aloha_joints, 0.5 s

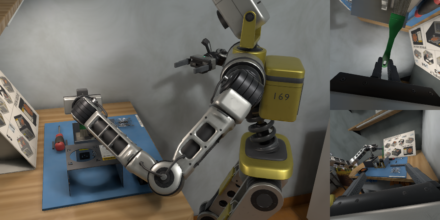R joints -38 30 55 134 -51 69 -58, 285 -285 208, 60 80 -7, 80 -60 -4, 110. L joints 35 35 -19 96 -85 53 135, 561 127 193, 50 -85 -18, 86 50 1, 15. Torso joints 414. Base. Camera 49 1090 612, 21 -89 -40, -97 -24 2
[0.604, 0.606, -0.332, 1.673, -1.490, 0.920, 2.363, 0.14, -0.670, 0.528, 0.959, 2.332, -0.891, 1.196, -1.006, 1.00, 0.414, 0.000, 0.000, 0.000]

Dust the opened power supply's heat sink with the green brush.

[0.630, 0.596, -0.331, 1.619, -1.468, 0.938, 2.327, 0.00, -0.671, 0.528, 0.959, 2.333, -0.891, 1.196, -1.006, 1.00, 0.414, 0.000, 0.000, 0.000]
